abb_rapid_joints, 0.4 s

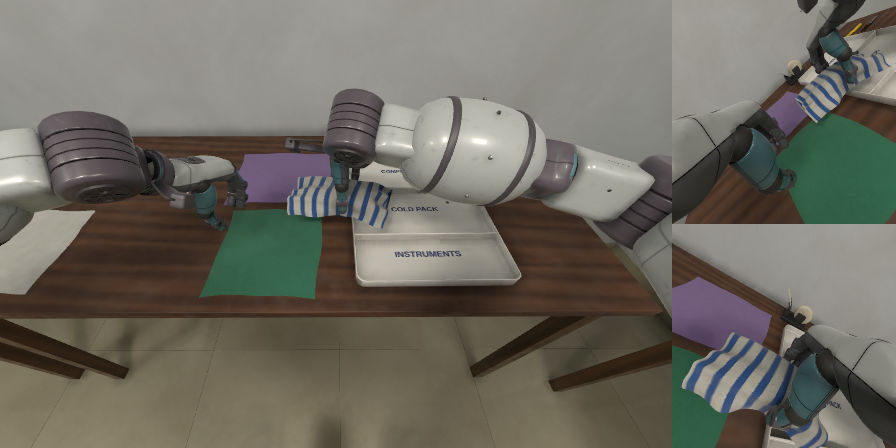R joints 106 34 -78 118 43 -97 86, 704 -23 909, 0 1 -100, 99 -17 0, 80, tips 21 5 153, 30 107 154, 6 106 154. L joints 120 73 -93 136 52 -61 55, 609 225 934, 9 0 -100, -95 31 -8, 40, tips 21 -28 153, 30 -88 155, 6 -88 155. Torso joints 375. Base. Head 0 49. Camera 233 0 1322, 66 0 -75, 0 -100 0
T_ROB_R: MoveAbsJ [105.8,34.4,-78.1,117.7,42.7,-97.0,85.7], vmax, fine, tool0;
T_ROB_R: g_MoveTo 80.4;
T_ROB_R: Set_thumb [21.4,5.5,153.1];
T_ROB_R: Set_index [29.8,106.6,154.5];
T_ROB_R: Set_middle [5.9,106.0,154.4];
T_ROB_L: MoveAbsJ [120.1,73.1,-93.4,136.3,52.2,-60.8,54.9], vmax, fine, tool0;
T_ROB_L: g_MoveTo 40.0;
T_ROB_L: Set_thumb [21.4,-27.6,153.2];
T_ROB_L: Set_index [29.8,-88.0,154.5];
T_ROB_L: Set_middle [6.0,-88.1,154.6];
Set_torso [375.4];
Set_base [0.0,0.0,0.0];
Set_head [0.1,48.6];

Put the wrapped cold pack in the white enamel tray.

T_ROB_R: MoveAbsJ [105.8,34.5,-78.0,117.8,42.8,-97.0,85.7], vmax, fine, tool0;
T_ROB_R: g_MoveTo 65.8;
T_ROB_R: Set_thumb [22.5,25.1,153.1];
T_ROB_R: Set_index [29.7,94.3,153.9];
T_ROB_R: Set_middle [6.0,98.3,153.6];
T_ROB_L: MoveAbsJ [120.1,73.1,-93.4,136.4,52.2,-60.8,55.0], vmax, fine, tool0;
T_ROB_L: Set_thumb [21.8,-28.2,153.2];
T_ROB_L: Set_index [29.8,-87.7,154.5];
T_ROB_L: Set_middle [5.5,-87.9,154.6];
Set_base [2.0,-11.7,0.0];
Set_head [0.2,48.6];
